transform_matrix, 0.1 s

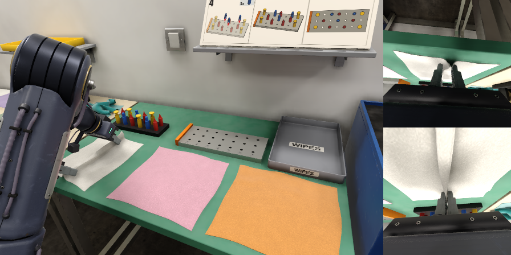R 546 4 17, 58 0 -82, 0 100 0, 2. L 364 25 17, 66 0 -75, 0 100 0, 19. Base. Camera 40 -564 451, 77 40 -49, 43 -90 -7
right matrix: -0.817 -0.003 0.577 0.546 -0.002 1.000 0.003 0.004 -0.577 0.002 -0.817 0.017; gripper: 0.002
left matrix: -0.751 -0.005 0.661 0.364 -0.005 1.000 0.001 0.025 -0.661 -0.002 -0.751 0.017; gripper: 0.019
base: 0.000 0.000 0.000

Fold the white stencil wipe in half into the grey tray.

right matrix: -0.819 -0.004 0.574 0.546 -0.001 1.000 0.005 0.004 -0.574 0.003 -0.819 0.014; gripper: 0.000
left matrix: -0.753 -0.004 0.658 0.364 -0.002 1.000 0.004 0.027 -0.658 0.002 -0.753 0.016; gripper: 0.016
